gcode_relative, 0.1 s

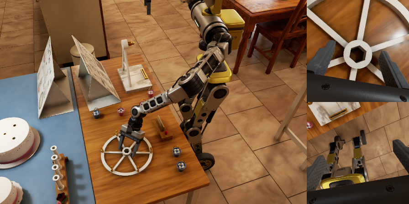R 356 -190 433, 0 0 -100, 0 -100 0, 110. L 547 488 23, 36 45 -82, 78 -63 0, 72. Base. Camera 527 1218 1069, -11 -70 -70, -99 14 1

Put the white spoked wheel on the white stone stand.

T2 G91 G1 X0.0 Y0.0 Z0.0 A0.0 B0.0 C0.0 S32.0
